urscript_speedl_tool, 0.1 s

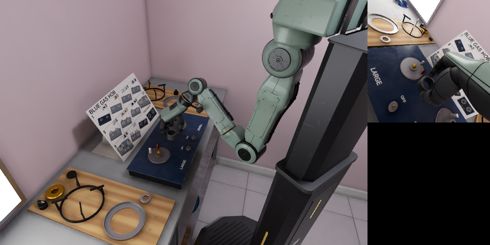R -50 725 870, 1 100 2, -98 1 -19, 27, tips 19 24 148, 19 86 150, 8 54 76, -13 52 67. Base. Camera 865, 1 61 80, 100 -1 0

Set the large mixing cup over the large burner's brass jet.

speedl(in_tool([0.124, 0.175, -0.015, -0.03, 0.01, -0.45]), a=5)
rq_move(229)
set_thumb([0.000, 0.000, 0.000])
set_index([0.000, 0.000, 0.000])
set_middle([0.000, 0.000, 0.000])
set_ring([0.000, 0.000, 0.000])
set_base([0.000, 0.000, 0.00])
